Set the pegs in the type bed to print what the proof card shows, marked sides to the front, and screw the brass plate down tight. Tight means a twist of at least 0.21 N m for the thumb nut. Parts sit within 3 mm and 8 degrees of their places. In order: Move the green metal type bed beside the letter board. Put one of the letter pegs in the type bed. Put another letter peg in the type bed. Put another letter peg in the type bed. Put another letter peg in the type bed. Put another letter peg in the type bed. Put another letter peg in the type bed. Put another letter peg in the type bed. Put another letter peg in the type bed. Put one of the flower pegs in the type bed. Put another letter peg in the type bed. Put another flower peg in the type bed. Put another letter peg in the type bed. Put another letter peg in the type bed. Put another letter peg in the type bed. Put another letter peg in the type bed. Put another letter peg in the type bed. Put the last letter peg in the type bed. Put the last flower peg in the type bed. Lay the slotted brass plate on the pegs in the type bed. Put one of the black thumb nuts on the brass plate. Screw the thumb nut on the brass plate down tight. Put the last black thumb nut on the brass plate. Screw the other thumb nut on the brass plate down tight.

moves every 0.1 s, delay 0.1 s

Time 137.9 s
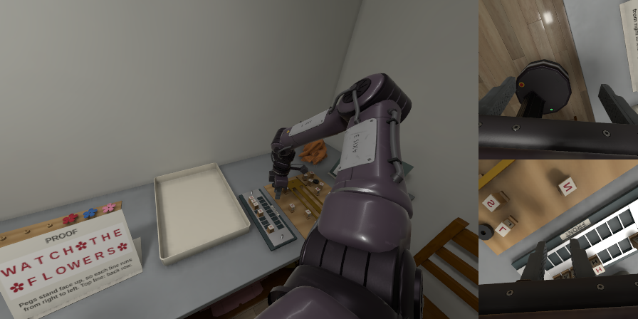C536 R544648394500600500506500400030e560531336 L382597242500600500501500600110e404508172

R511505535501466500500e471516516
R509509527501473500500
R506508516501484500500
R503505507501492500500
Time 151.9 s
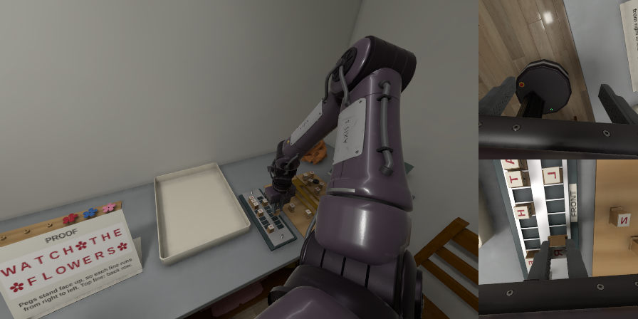C536 R539649368500600500592500539019e555515329 L382597242500600500501500600110e404508172

R500503499
R500506499
R500510500
R500513500
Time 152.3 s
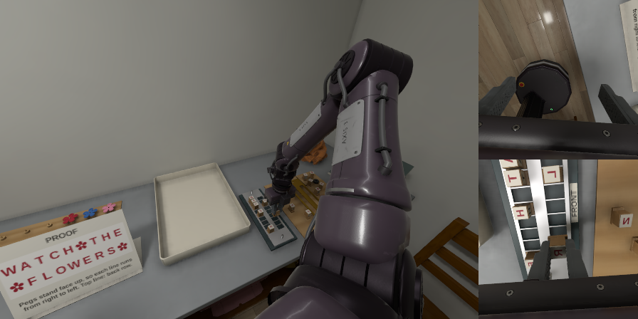C536 R539652368500600500592500539019e555517331 L382597242500600500501500600110e404508172

R500513499
R500511499
R501509498
R500507498
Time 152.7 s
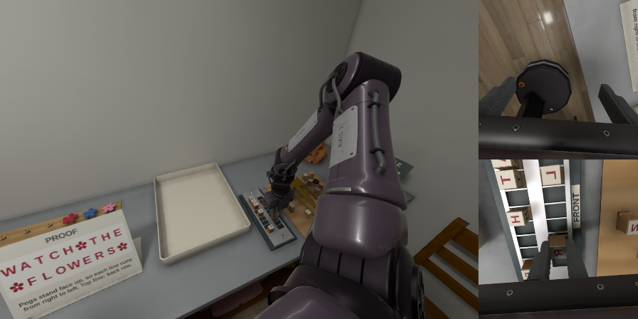C536 R539658368500600500592500539019e555522333 L382597242500600500501500600110e404508172

R500505499
R500504499
hold
hold
